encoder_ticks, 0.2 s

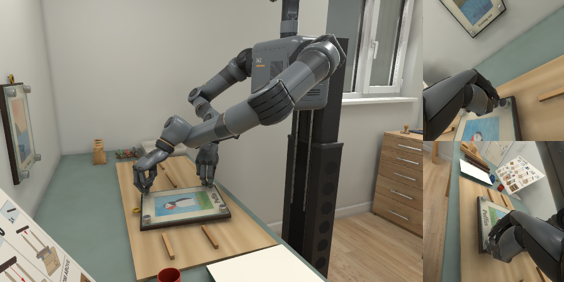R joints 40 45 -87 122 10 -52 56, 384 45 60, 1 2 -100, 65 76 3, 12, tips 16 33 123, 25 65 125, 6 58 124, -14 42 56. L joints 59 33 -88 91 23 -71 102, 601 26 62, 3 1 -100, -98 -20 -3, 0, tips 16 -45 121, 24 -55 124, 6 -51 124, -13 -41 58. Torso joints 728. Base. Camera 734 886 425, -38 -89 -23, -92 39 0
2501,2562,1062,3441,2159,1461,2681,12,16,33,123,25,65,125,6,58,124,-14,42,56,2721,2429,1050,3088,2314,1238,3204,0,16,-45,121,24,-55,124,6,-51,124,-13,-41,58,728,0,0,2048

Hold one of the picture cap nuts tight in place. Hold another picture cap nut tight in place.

2503,2563,1064,3446,2163,1458,2680,14,18,31,124,25,65,125,6,59,124,-13,42,57,2723,2429,1051,3086,2316,1237,3202,29,16,-21,123,26,-73,125,6,-75,126,-13,-40,64,728,0,0,2048
